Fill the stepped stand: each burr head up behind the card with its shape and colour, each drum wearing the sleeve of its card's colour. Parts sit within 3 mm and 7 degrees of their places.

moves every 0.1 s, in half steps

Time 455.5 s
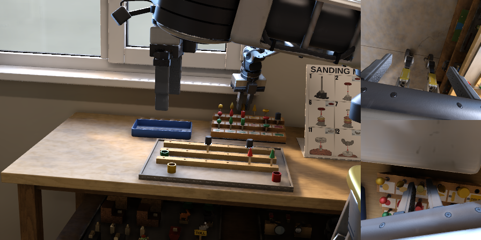C517 R563610655493596528597501523022e597530580 L500553449500600500515500599110e509507378

hold
hold
R500494500
R500486500
R500472496
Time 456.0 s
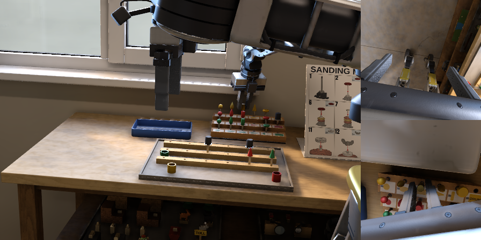C517 R563608655493596528597501523019e598529580 L500553449500600500515500599110e509507378

R497464492
R490470477500498500500
R480488453498496500511
R475500432498494498500
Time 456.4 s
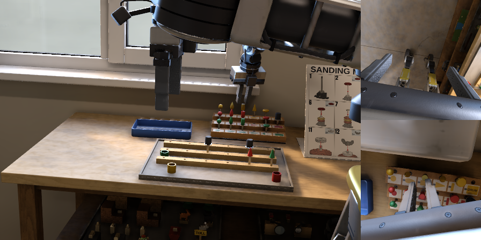C517 R561602651492596528597501524019e604523581 L500553449500600500515500599110e509507378

R473502416498492498500
R472500404496488500500
R474500398496486498500
R480502395496486498500e528480494
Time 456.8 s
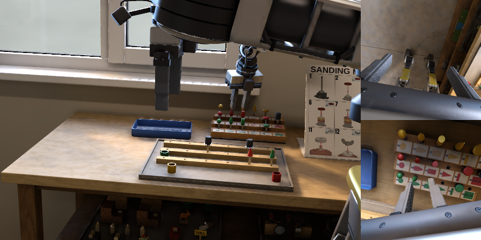C517 R555603630491596526595500532030e612515579 L500553449500600500515500599110e509507378

R484502395494486498500e527482492
R490500394494486498500e523480492
R496500394494486498500e516484495
R502500394494486498500
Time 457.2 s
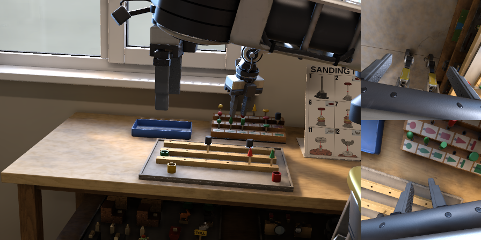C517 R552603609490597522591500541030e617511578 L500553449500600500515500599110e509507378

R504500395496486498500
R511502403496488496500
R513502411496490498500
R514504423498494498500
